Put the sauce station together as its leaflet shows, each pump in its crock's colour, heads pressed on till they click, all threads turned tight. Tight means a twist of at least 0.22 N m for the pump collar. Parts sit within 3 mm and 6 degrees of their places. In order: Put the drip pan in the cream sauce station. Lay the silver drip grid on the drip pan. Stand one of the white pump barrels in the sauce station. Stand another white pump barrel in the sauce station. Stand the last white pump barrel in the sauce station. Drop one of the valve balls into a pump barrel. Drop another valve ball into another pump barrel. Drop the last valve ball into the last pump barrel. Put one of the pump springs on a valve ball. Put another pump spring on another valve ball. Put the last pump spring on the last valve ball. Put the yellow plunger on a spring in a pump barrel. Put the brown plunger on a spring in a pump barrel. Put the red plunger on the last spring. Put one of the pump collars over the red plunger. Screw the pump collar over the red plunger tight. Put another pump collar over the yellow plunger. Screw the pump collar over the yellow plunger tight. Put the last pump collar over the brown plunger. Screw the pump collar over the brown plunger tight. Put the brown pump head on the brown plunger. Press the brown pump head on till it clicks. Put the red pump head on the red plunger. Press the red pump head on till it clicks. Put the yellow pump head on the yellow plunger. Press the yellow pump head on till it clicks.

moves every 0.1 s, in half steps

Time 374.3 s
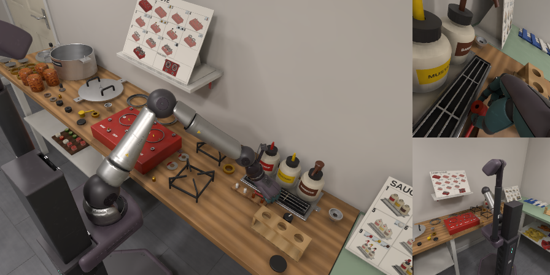C540 R576724428512598517581500442013t515526624i515564625m506544573r490540566l479539559e470630446

Rt502519495i503483495m500500497l501500497
Ri502484495m500500497r500500497
R498496498m500500497r500500497l501501497
R498476498m500500497
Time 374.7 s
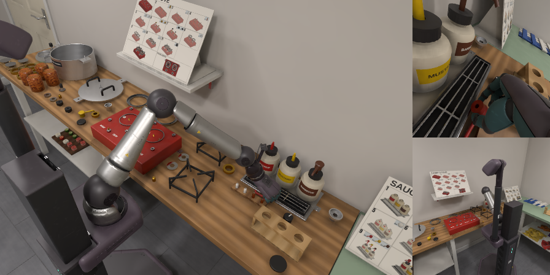C540 R576724428512598517581500442012t515528624i515564625m506544570r490540562l479539556e470630446

R498448498m500500497r500500497
R496412498494492506500t501518495m500500497r500500497l500500498
R490382497483484515500
R472368492474476522500m500500497r500501497l500500498
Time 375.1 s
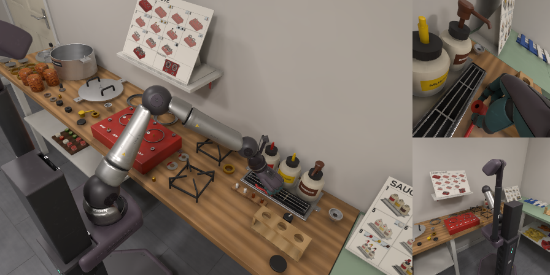C540 R575710427507599513584501446012t515528624i515564625m507544567r491540559l479540553e466625444

R453366487470474526500
R423388477468472526500
R398416467466472526500m500501498r499501499l500501499
R380464464464470524500e413454488
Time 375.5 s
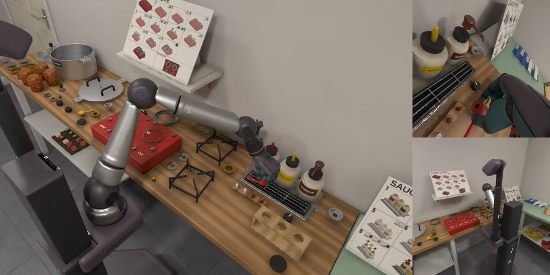C540 R563694423493600496591504458012t515528624i515564625m507544564r490541557l479540552e457617440

R374508462464470524500
R384554466463470522500r500501499l500501499
R400588471463472520500
R423614479461472517500
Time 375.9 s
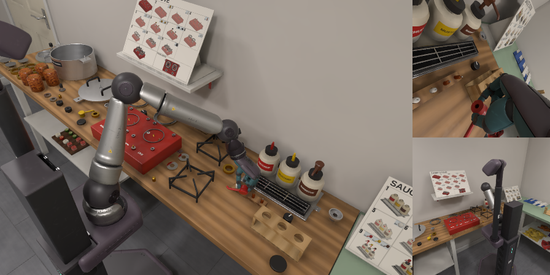C540 R545701417485595474596508472012t515528624i515564626m507545563r490542556l478542551e445613441

R445628486463472516500
R464622492469476512500
R480604497477484509500
R490568497488490505500
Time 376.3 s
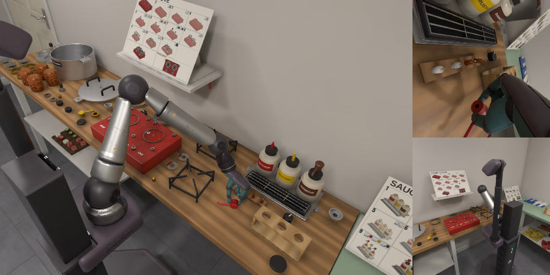C540 R539719415483588456598510482012t515528624i515564625m507545563r490542556l478542551e447620451

R496538498
hold
hold
hold
hold
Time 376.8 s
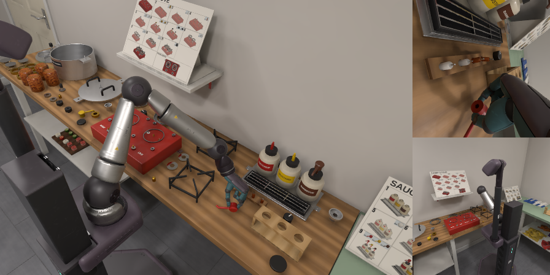C540 R539723415483588455598511484012t515528624i515564625m507545563r490542556l478542551e449623453

hold
hold
R500498500
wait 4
R500502498
R500506496
R500510496
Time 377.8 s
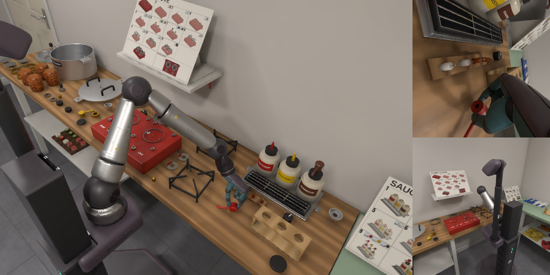C540 R539723415483588455598511484012t515528624i515564626m507545563r490542556l478542551e449623453

R500510496
R498508498
R498508498
R498506498
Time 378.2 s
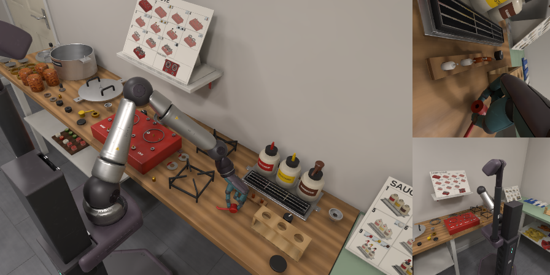C540 R539725415483588455598511484012t515528624i515564625m507545563r490542556l478542551e449624454

R500506498
R500506498
hold
R498504500
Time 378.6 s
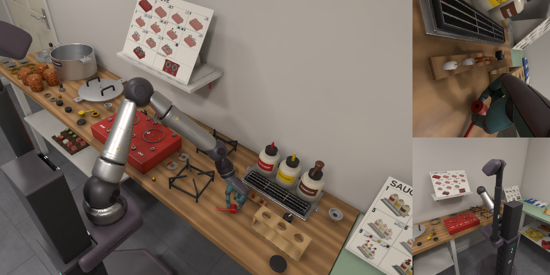C540 R539726415483588455598511484012t515528624i515564625m507545563r490542556l478542551e450624454

hold
hold
R500500498
hold
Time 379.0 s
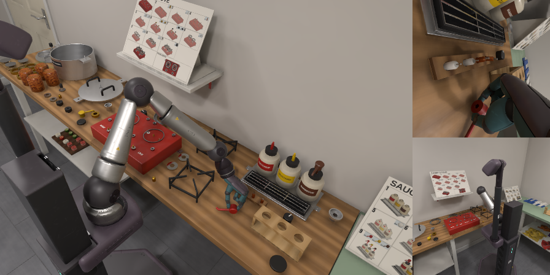C540 R539726415483588455598511484012t515528624i515564625m507545563r490542556l478542551e450624454

hold
hold
hold
R498500496
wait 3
Rt502515496i502486496r500501500
Rt501506499i501494499
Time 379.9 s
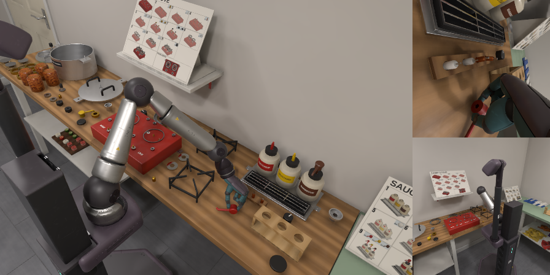C540 R539726415483588455598511484012t515528624i515564625m507545563r490542556l478542551e450624454

Rt500499500i500501500r500499500
Rt500497500i500503500r500499500
Rt500495500i500504500
Rt500489500i500512500m500498503r500499504l500499503
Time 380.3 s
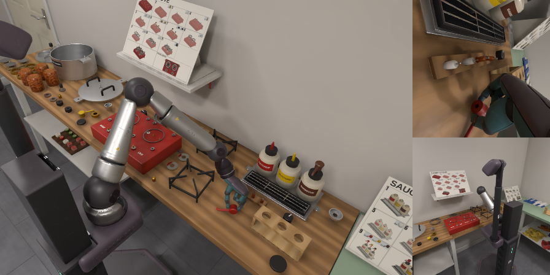C540 R539726415483588455598511484017t515525624i515567626m507545563r490542556l478542551e450624454

R500494502t500492500i500510500m500498507
R502488504t500495500i500507500m500498508r500499507l501498506
R503478508m500500506
R505472512m500501505r500500504l500500503
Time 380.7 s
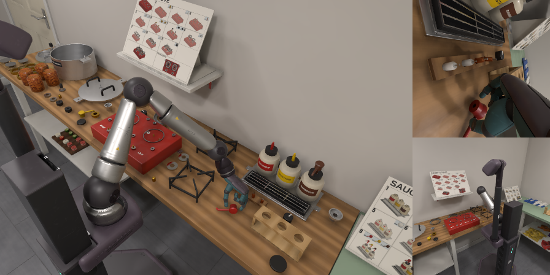C540 R539725416483588455598511484028t515517624i515577626m507543571r490540563l479540556e450624454

R505466516i500499500l500500502
R507466516r500500502l500500502
R503474512
Rr500500502
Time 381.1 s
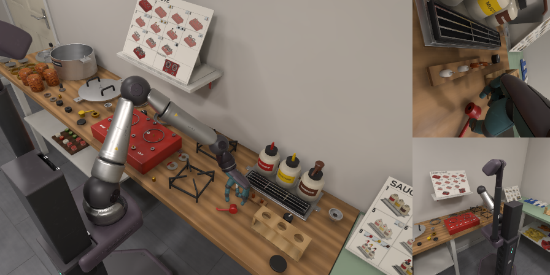C540 R540720419483588455598511484028t515517625i515576626m507544574r490541565l479539559e448622453

hold
R500498498
hold
hold
R500482496506500498500t500504499i500495499
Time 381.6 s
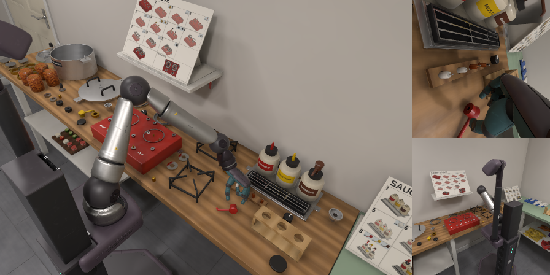C540 R540719419483588455598511484028t515517625i515576626m507544574r490541566l479540559e447622453

R498464496512500497500t500509499i501490498m500500498r500500498l500500499
R499448492526500494500t500504499i500495499m499500500r500499500l500499500
R497442490537500490500t500499500i500503500m500500501
R497442486547500489500t500496501r500500501
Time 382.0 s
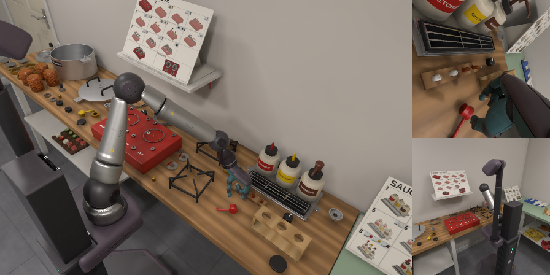C540 R540712419486594468598510485022t515521624i515572625m506543574r490540566l478539559e445615445

R495442482551500489500
R494444476553500489500l501500501
R492450469551500487500
R488472463551500487500
